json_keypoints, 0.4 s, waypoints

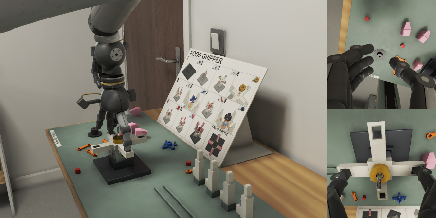R 430 1 97, 1 -2 -100, -3 100 -2, 107, tips 0 -65 145, 23 103 129, 0 60 147, -23 99 133. L 500 295 179, 0 1 -100, 27 -96 -1, 28, tips 0 24 145, 23 -22 146, 0 -22 146, -23 -21 146. Base. Camera 172 -856 479, 40 86 -32, 90 -43 -4
{"right": {"points": [428.9, 3.7, 217.3, 432.1, -62.3, 98.7, 427.7, 64.6, 96.0], "thumb": [0.0, -64.5, 144.8], "index": [23.0, 102.6, 129.2], "middle": [0.0, 60.2, 147.0], "ring": [-23.0, 98.8, 132.5]}, "left": {"points": [499.4, 293.8, 299.0, 506.0, 272.2, 178.7, 493.1, 318.2, 179.3], "thumb": [0.0, 23.5, 144.8], "index": [23.0, -21.9, 146.4], "middle": [0.0, -22.0, 146.5], "ring": [-23.0, -21.5, 146.2]}, "base": [0.0, 0.0, 0.000]}

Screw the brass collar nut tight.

{"right": {"points": [428.6, 0.9, 211.6, 435.3, -68.8, 91.5, 422.8, 71.1, 91.8], "thumb": [0.0, -65.3, 145.2], "index": [23.0, 102.7, 129.4], "middle": [0.0, 73.5, 144.0], "ring": [-23.0, 102.7, 128.6]}, "left": {"points": [500.4, 293.9, 298.8, 507.0, 272.2, 178.6, 493.9, 318.4, 179.1], "thumb": [0.0, 23.4, 144.9], "index": [23.0, -21.5, 146.4], "middle": [0.0, -21.9, 146.5], "ring": [-23.0, -21.7, 146.2]}, "base": [0.0, 0.1, 0.000]}
